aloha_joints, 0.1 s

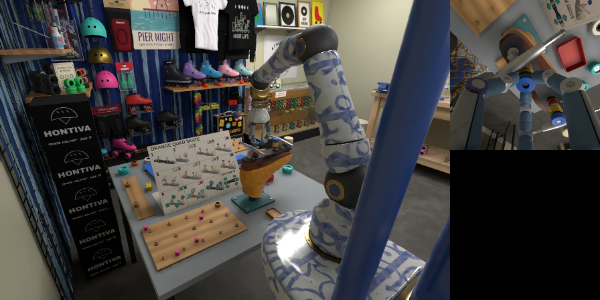R joints 4 24 -11 94 5 63 49, 521 -99 1057, 0 1 -100, 42 -91 0, 21, tips 0 -17 146, 17 9 146, -16 11 146. Torso joints 570. Base. Camera -185 500 1424, 77 -49 -40, -53 -85 0
[0.074, 0.414, -0.185, 1.640, 0.089, 1.096, 0.851, 0.15, 0.000, -0.017, 0.146, 0.017, 0.009, 0.146, -0.016, 0.011, 0.146, 0.570, 0.000, 0.000, 0.000]

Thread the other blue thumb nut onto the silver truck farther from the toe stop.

[0.003, 0.420, -0.280, 1.644, 0.133, 1.094, 1.298, 0.05, 0.000, -0.004, 0.139, -0.002, -0.001, 0.136, 0.001, -0.001, 0.136, 0.570, 0.000, 0.000, 0.000]
